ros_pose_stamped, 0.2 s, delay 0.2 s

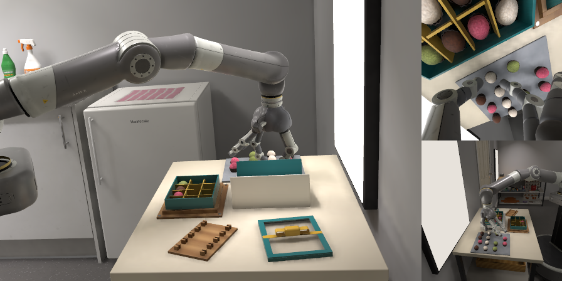R 825 39 55, 2 10 -99, -51 86 8, 34, tips 0 -30 176, 30 124 158, 0 27 178, -30 125 157. Base. Camera 167 -1112 515, 36 89 -28, 91 -40 -9
pose: {position: {x: 0.8246, y: 0.0393, z: 0.0546}, orientation: {x: -0.264, y: 0.963, z: 0.046, w: 0.023}}
gripper: {position: 0.0341}
thumb: {thumb_x: 0.0000, thumb_y: -0.0303, thumb_z: 0.1756}
index: {index_x: 0.0303, index_y: 0.1242, index_z: 0.1575}
middle: {middle_x: 0.0000, middle_y: 0.0271, middle_z: 0.1780}
ring: {ring_x: -0.0303, ring_y: 0.1247, ring_z: 0.1570}
base: {forward: 0.0000, left: 0.0000, turn_left: 0.000}

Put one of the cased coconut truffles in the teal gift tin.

pose: {position: {x: 0.8240, y: 0.0393, z: 0.0383}, orientation: {x: -0.263, y: 0.963, z: 0.045, w: 0.024}}
gripper: {position: 0.0216}
thumb: {thumb_x: 0.0000, thumb_y: -0.0253, thumb_z: 0.1756}
index: {index_x: 0.0303, index_y: 0.1237, index_z: 0.1582}
middle: {middle_x: 0.0000, middle_y: 0.0196, middle_z: 0.1780}
ring: {ring_x: -0.0303, ring_y: 0.1238, ring_z: 0.1573}
base: {forward: 0.0001, left: 0.0000, turn_left: 0.000}
